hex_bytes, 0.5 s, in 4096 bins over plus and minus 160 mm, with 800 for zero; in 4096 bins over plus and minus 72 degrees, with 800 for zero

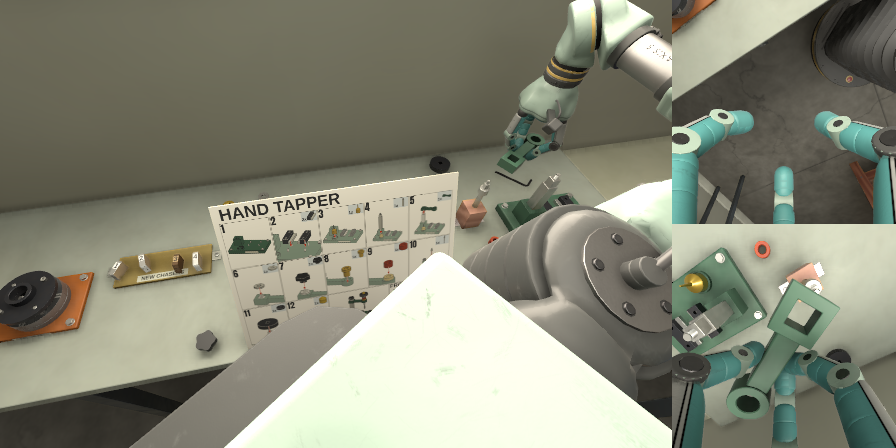R 386 443 520, -1 100 0, -66 -1 76, 10, tips 0 -26 146, 5 4 146, -5 4 146. L -449 333 -3, 0 100 0, 98 0 19, 59, tips 0 37 146, 32 -18 147, -33 -19 147. Base. Head -42 54. Camera 652, 0 81 59, 100 0 0

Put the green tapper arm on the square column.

53161783C800803A37E7880080080080080080080080080080080080080080080095D800800800800800800800800800800800800800800
